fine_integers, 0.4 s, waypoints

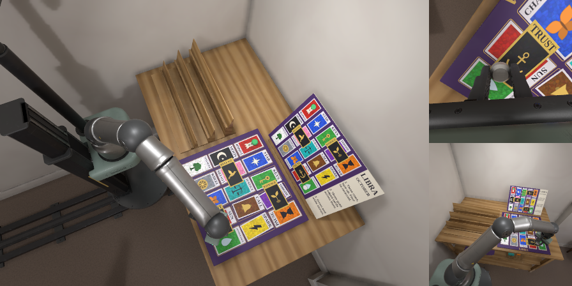R 327 -548 869, 0 1 -100, 69 72 1, 29. Camera 301 -595 1860, 16 35 -92, 91 -41 0
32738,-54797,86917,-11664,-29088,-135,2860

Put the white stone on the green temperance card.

32631,-60595,84981,-12485,-28867,-44,2261
